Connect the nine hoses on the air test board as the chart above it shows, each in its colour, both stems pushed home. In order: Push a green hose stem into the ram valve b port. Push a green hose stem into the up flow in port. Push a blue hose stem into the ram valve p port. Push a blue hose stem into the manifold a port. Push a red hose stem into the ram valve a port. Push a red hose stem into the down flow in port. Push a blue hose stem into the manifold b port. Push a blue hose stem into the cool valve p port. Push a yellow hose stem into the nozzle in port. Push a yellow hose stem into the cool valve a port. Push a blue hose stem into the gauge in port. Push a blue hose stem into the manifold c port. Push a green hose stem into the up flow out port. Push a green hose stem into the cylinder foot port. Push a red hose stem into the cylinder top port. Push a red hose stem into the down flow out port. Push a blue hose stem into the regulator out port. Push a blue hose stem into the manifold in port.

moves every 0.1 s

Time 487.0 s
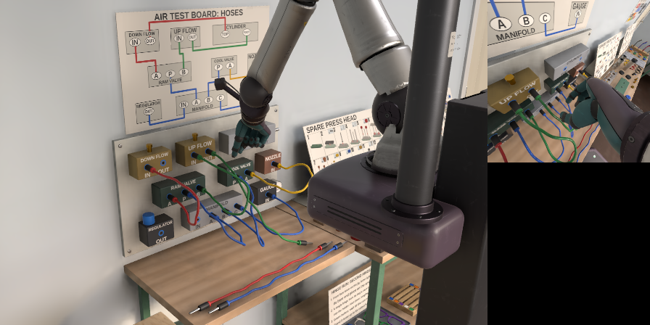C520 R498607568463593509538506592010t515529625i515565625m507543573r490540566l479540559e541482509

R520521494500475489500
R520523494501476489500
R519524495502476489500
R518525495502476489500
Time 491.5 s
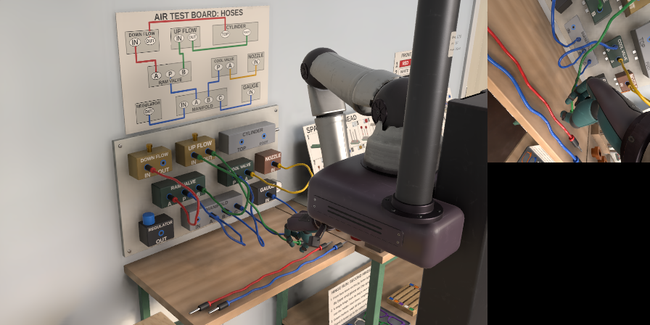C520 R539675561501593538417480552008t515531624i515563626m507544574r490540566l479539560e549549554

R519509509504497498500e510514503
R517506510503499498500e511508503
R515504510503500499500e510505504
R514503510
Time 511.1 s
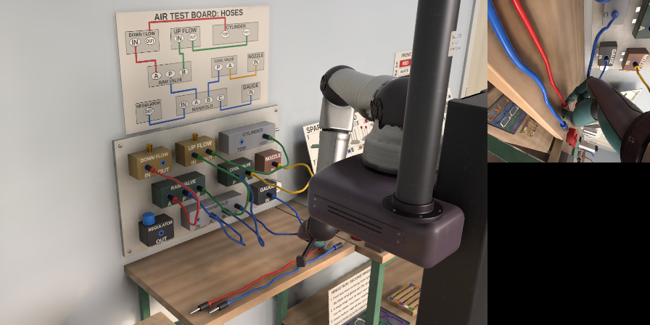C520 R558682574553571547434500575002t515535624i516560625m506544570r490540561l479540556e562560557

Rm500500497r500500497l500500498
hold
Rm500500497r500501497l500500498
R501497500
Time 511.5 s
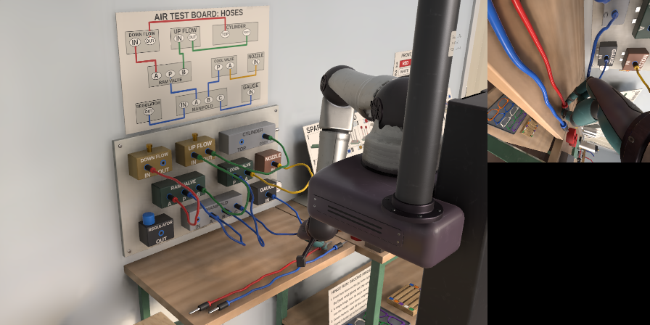C520 R558682574553571547434500575002t515535624i516560626m506544566r490540558l479540553e562560557

R501494500
R502488500m500501498r499501499l500501499
R503484499e507485502
R503483500e505486501
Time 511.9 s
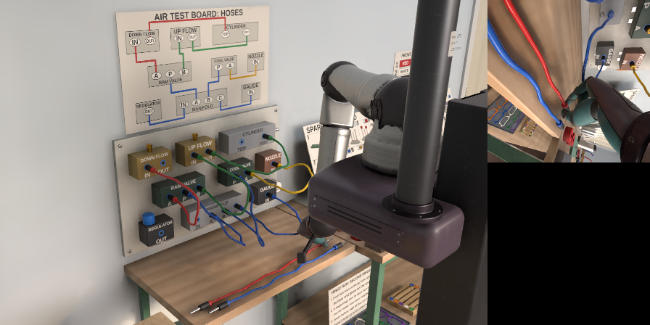C520 R558679575553571547434500575003t515535624i516560626m506545564r490541557l478541552e562557557

R503486499m500500499r500502499l500501499
R502490500
hold
hold
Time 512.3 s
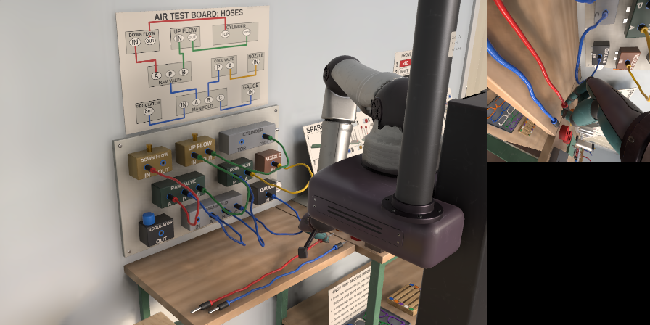C520 R559676575553571547434500575003t515535624i516560626m506545563r490543556l478542551e563554557

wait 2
R503494500501500499500
R507487502503500498500
R514474505505500495500
R520462507507500492500
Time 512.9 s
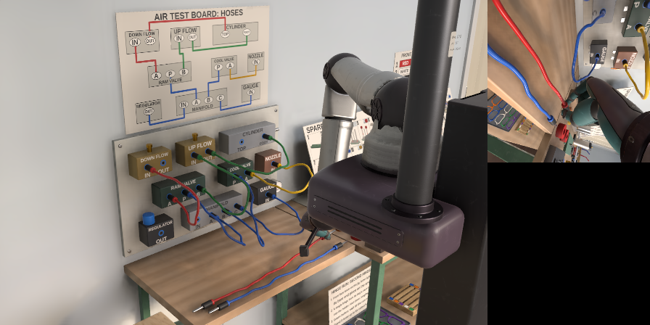C520 R560673575554569548434500575003t515535624i516560626m506545563r490543556l478542551e563551557

R525452510509500490500e500467498
R527446511510500488500e501462497
R525443513511500487500e499462495
R522441514512499486500t501509498i501490497e495463493
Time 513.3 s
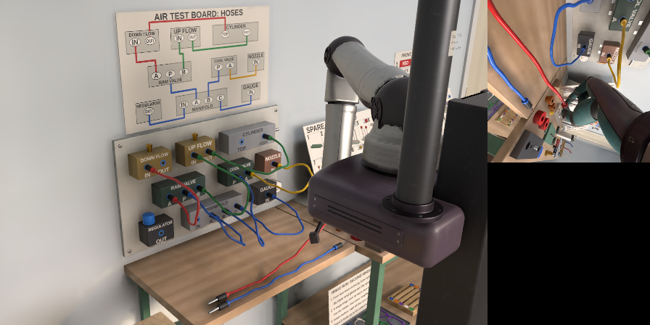C520 R568657579561557555433500575003t515535624i516560626m506545563r490543556l478542551e563541556

R518440515513498486500e493462492
R513439515512498487500
R506440514511497488500i501492497
R499442512509495490500
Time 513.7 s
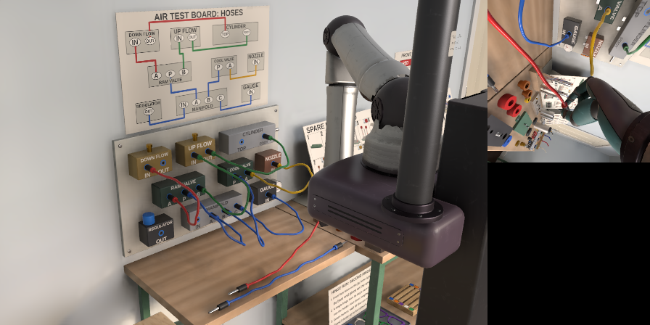C520 R573638584567541562432500573003t515534625i516559626m506545563r490543556l478542551e561528553

R490448506506491493500
R483455501503487497500e494460482
R478464493500483500500e499463483
R474471487497479502500e503465483
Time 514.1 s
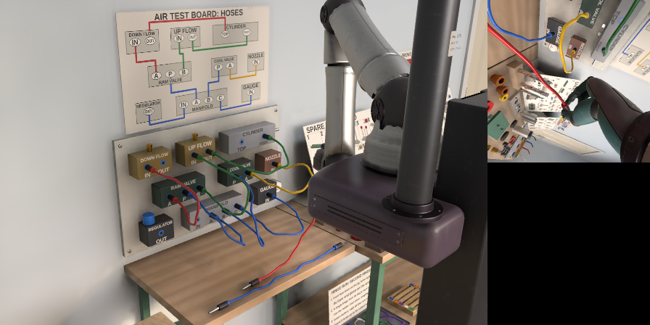C520 R569624586563534570425500567003t515535625i516560625m506545563r490543556l478542551e558516548

R472476482495477504500
R471479481494476504500
R471481482493475504500t502510497i502489497
R471483484492475503500t502512496i502487496
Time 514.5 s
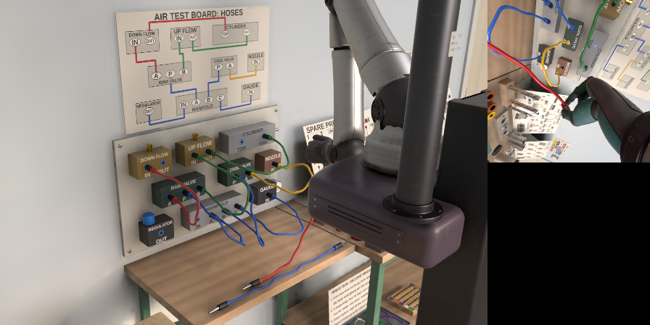C520 R559616581541540582410501544003t515535625i516560625m506545563r490543556l478542551e560506543

R471485485491475503500t502514495i503486495
R471487486491475503500t502516494i503484494
R471488488491475502500t502518494i503482493
R472488489491475502500
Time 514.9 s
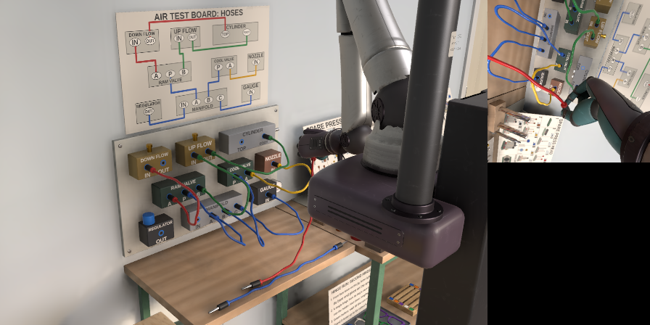C520 R548613577517549586402501519002t515535624i517559625m506545563r490543556l478542551e562497536

R472489492491475501500
R472490495491475501500
R471492499490476500500
R471494503490476499500
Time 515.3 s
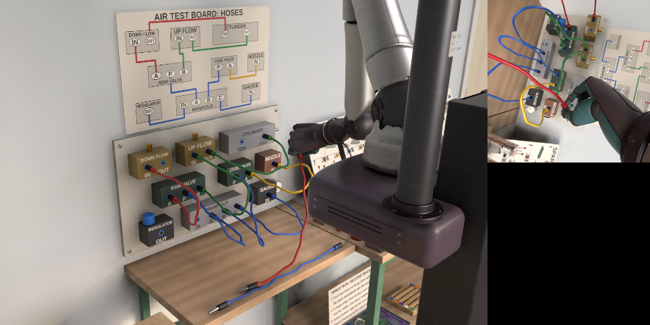C520 R538610575494557582400500493002t515535624i516559625m506545563r490543556l478542551e564490531

R471495506490476498500
R471496508490475498500t501515495i502485494
R471496510490476497500t502517494i503483493
R472497512490476496500t502518493i503482493
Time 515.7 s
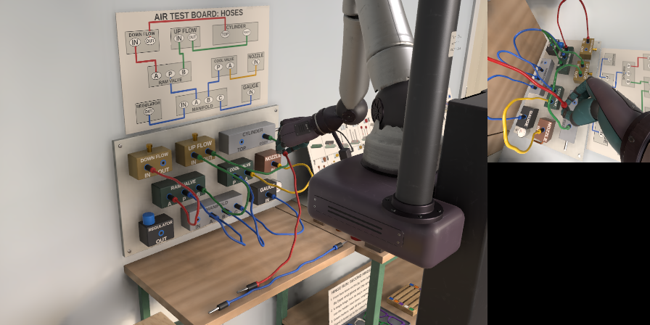C520 R528609577476565572405500467002t515535624i516559625m506545563r490543556l478542551e565488528

R472498515489477495500t501513496i502487496
R473500518489477494500t501511496i501489496
R474500520489478493500t501508498i501492497
R475500521490480493500i501490497
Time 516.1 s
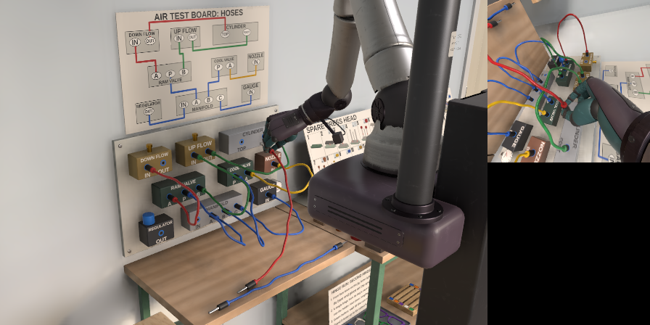C520 R519609582464574556416501446002t515535624i516559625m506545563r490543556l478542551e561490530

R477500520492485495500i501492498
R480500519494490496500
R484500516i501492497e492512510
R489500511498497499500
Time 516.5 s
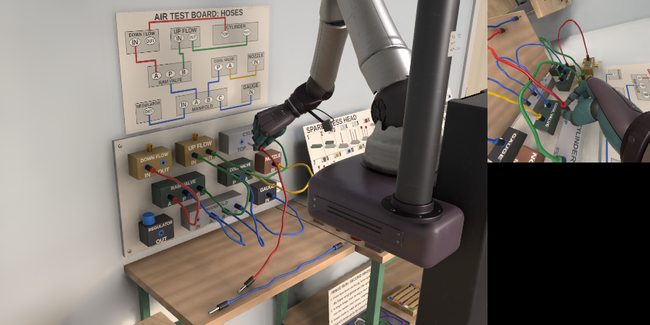C520 R512610588461580545424500434003t515535625i516560626m506545563r490543556l478542551e556495534

R494499507
hold
hold
hold
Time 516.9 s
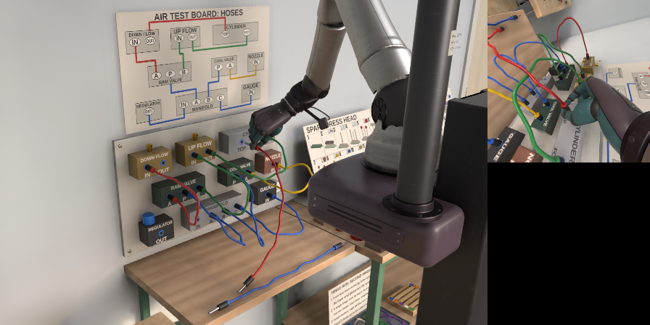C520 R510610590461581544425500434003t515535625i516560625m506545563r490543556l478542551e556496535

R500499499
hold
hold
hold
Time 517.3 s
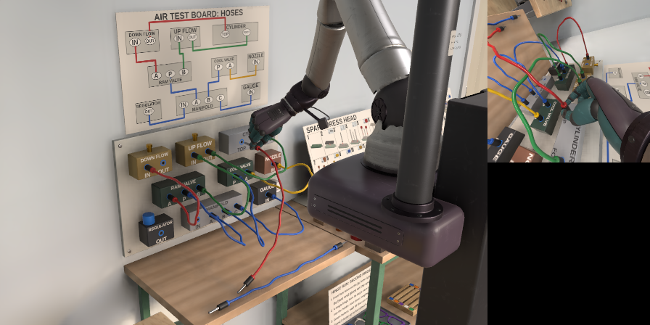C520 R510610590460581544425500434003t515535625i516560625m506545563r490543556l478542551e556496535

R499499502498502498500
R497499505497504497500
R494499508496504496500
R493500509497503497500
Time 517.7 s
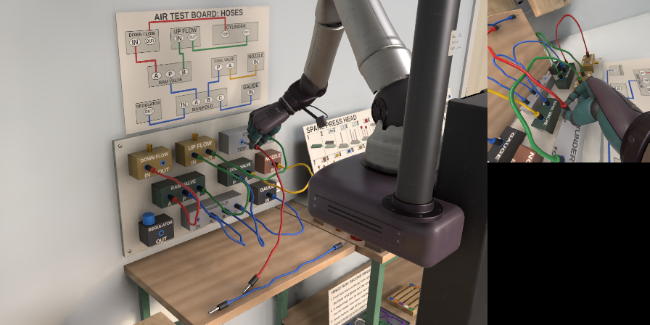C520 R509610591464582543423500436003t515535625i516560625m506545563r490543556l478542551e554496534

R493499509
R494499508
hold
hold
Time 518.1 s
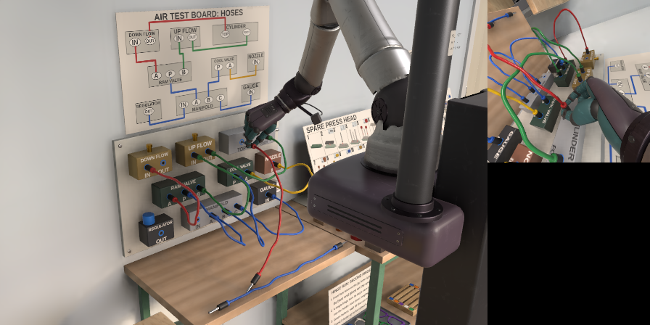C520 R507610594465584542423500437003t515535625i516560625m506545563r490543556l478542551e552498535

hold
hold
hold
hold
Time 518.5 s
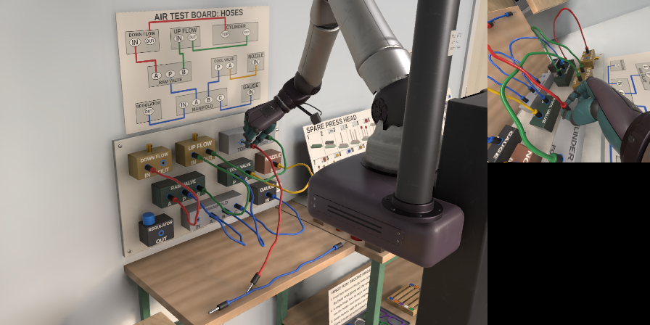C520 R507610594465584542423500437003t515535625i516560625m506545563r490543556l478542551e552498535

hold
hold
hold
R500500500t501511497i502490497
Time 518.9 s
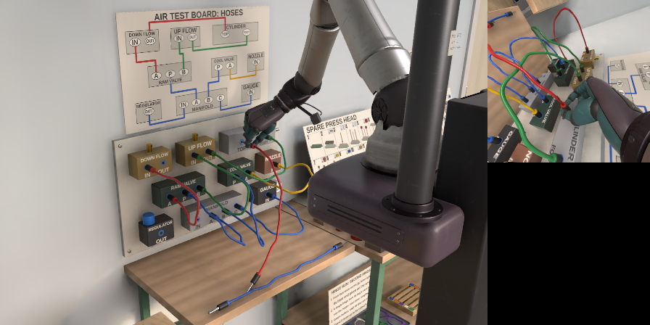C520 R507610594465584542423500437003t515535625i516560625m506545563r490543556l478542551e552498535

R499500501t502516495i503485495
R497499503t502517494i503484494
R496499505i503483494
R495499506i502483494
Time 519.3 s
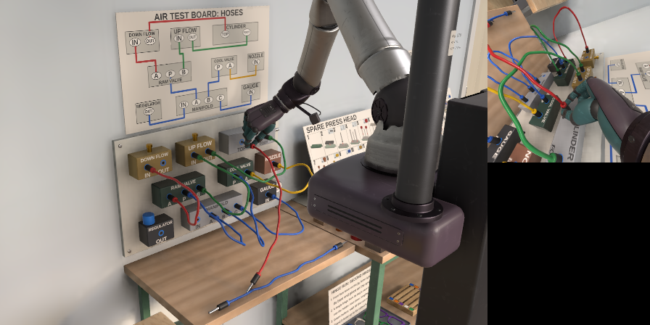C520 R506610595466584542423500437002t516536624i517560625m506545563r490543556l478542551e552499536

R494499506
R495499505t501520492i502479491
R496499505t501524490i503476489
Rt502527488i505473487
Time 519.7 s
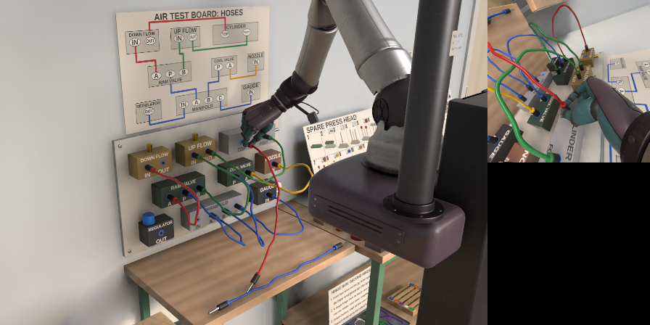C520 R505610596465584542423500437001t516536624i516559625m506545563r490543556l478542551e551500536

Rt502530486i505470485
Rt503533484i504467482
Rt503534483i506466481
hold
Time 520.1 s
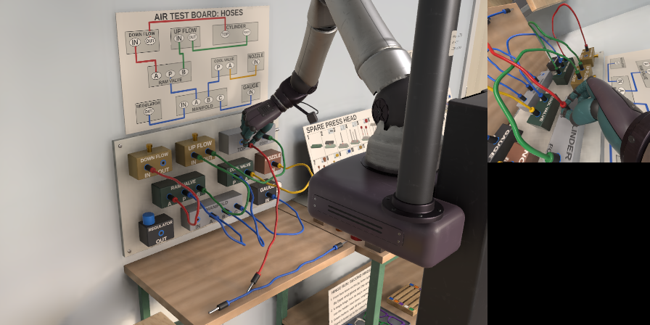C520 R505610596466584542423500437001t516536624i516559625m506545563r490543556l478542551e551500536

hold
hold
R498499503
R497499506
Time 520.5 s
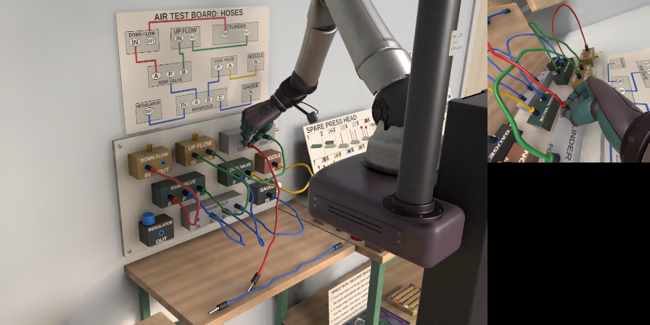C520 R505610596465584542423500437001t516536624i516559625m506545563r490543556l478542551e551500536

R494499509
R492500512
R490500513
R489500514
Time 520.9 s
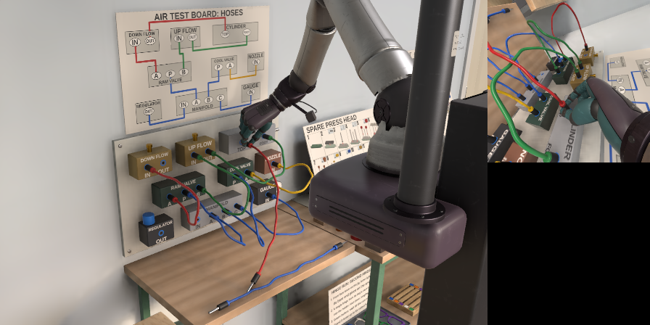C520 R504609597466584542423500436000t519536624i516559625m506545563r490543556l478542551e550501537

R490500513
hold
hold
Rt500534482i507469483
